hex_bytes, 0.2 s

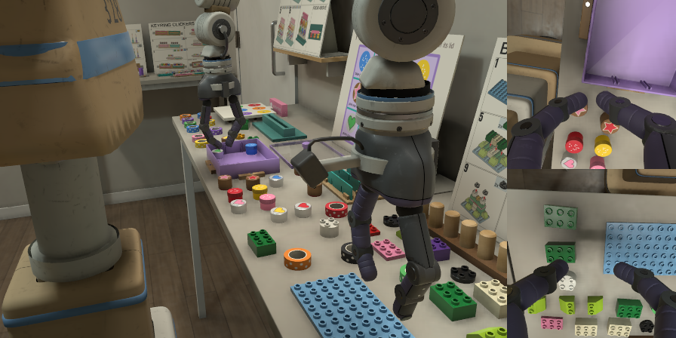R 109 245 368, 0 100 0, -26 0 96, 43, tips 0 -30 146, 0 29 146. L -79 273 973, 1 100 1, 89 -1 46, 8, tips 0 13 146, 0 -12 147. Base. Camera 363, -2 33 94, 100 5 0

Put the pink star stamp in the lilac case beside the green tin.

8007F7803800800800A8480080080080080080068376A7FF8147FB9B3EF9800800800800800800800800800
